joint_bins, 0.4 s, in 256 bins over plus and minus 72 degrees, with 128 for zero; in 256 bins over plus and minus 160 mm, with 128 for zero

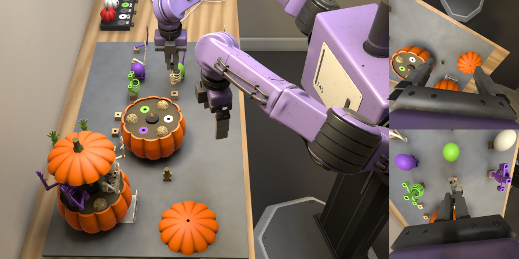R joints 112 79 66 109 -54 -104 -13, 458 -389 162, 1 0 -100, -96 26 -1, 12. L joints 128 14 72 96 97 96 -136, 424 -24 292, 0 0 -100, 0 100 0, 94. Torso joints 773. Base. Camera 638 666 1100, -15 -63 -76, -97 25 -2

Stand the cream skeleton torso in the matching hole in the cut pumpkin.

133 107 135 124 145 119 146 23 128 128 128 128 128 128 128 255 127 128 128 128
